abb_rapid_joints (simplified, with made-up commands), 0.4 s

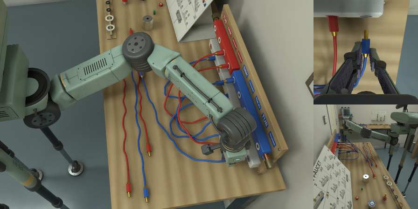R joints -17 108 87 79 -100 -92 -63, 791 -239 72, 15 0 -99, 0 -100 0, 13. Torso joints 585. Base. Camera 516 -519 935, 8 51 -86, 99 -16 0
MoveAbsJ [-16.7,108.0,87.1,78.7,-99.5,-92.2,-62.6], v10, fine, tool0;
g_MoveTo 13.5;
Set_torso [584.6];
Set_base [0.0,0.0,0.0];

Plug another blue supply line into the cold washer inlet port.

MoveAbsJ [-15.8,107.0,87.8,76.4,-98.2,-91.6,-60.9], v40, fine, tool0;
g_MoveTo 0.0;
Set_base [0.2,0.0,0.0];
